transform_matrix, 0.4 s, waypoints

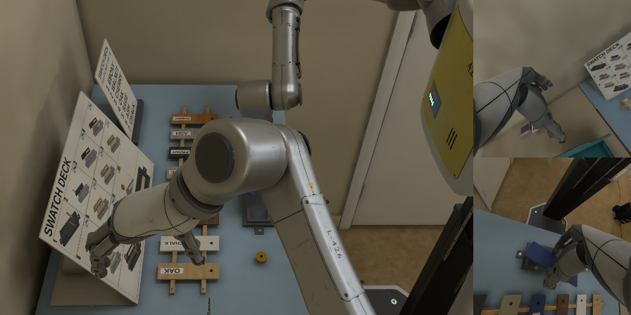R 434 -203 90, 39 -10 -92, -85 35 -40, 20, tips 16 26 122, 17 76 124, 7 48 70, -11 45 62. L 617 300 479, 0 0 -100, -100 0 0, 104, tips 9 10 133, 25 -112 135, 6 -113 135, -11 -113 131. Base. Camera 527 689 1076, -3 -69 -73, -100 2 2
right matrix: -0.361 -0.848 0.389 0.434 -0.931 0.349 -0.103 -0.203 -0.049 -0.400 -0.915 0.090; gripper: 0.020; thumb: 0.016 0.026 0.122; index: 0.017 0.076 0.124; middle: 0.007 0.048 0.070; ring: -0.011 0.045 0.062
left matrix: 0.000 -1.000 -0.002 0.617 -1.000 0.000 0.000 0.300 0.000 0.002 -1.000 0.479; gripper: 0.104; thumb: 0.009 0.010 0.133; index: 0.025 -0.112 0.135; middle: 0.006 -0.113 0.135; ring: -0.011 -0.113 0.131
base: 0.000 0.000 0.000

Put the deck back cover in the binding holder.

right matrix: -0.091 -0.909 0.408 0.429 -0.996 0.077 -0.051 -0.184 0.015 -0.411 -0.912 0.085; gripper: 0.005; thumb: 0.015 0.031 0.121; index: 0.018 0.072 0.122
left matrix: 0.000 -1.000 -0.002 0.617 -1.000 0.000 -0.002 0.300 0.002 0.002 -1.000 0.479
